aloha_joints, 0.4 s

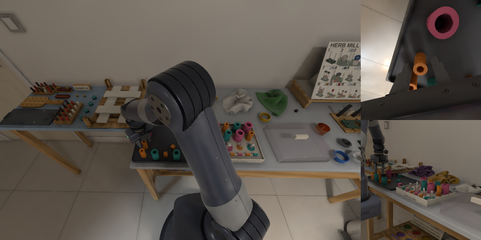R joints -44 41 86 0 53 6, 395 329 850, 0 0 -100, 63 -78 0, 41. Torso joints 451. Base. Head 0 50. Camera 18 155 1472, 64 0 -77, 0 -100 0
[-0.776, 0.719, 1.497, -0.002, 0.924, 0.100, 0.37, 0.451, 0.000, 0.000, 0.000, -0.001, 0.877]

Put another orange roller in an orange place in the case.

[-0.775, 0.730, 1.497, -0.003, 0.914, 0.099, 0.17, 0.451, 0.000, 0.000, 0.000, 0.000, 0.877]
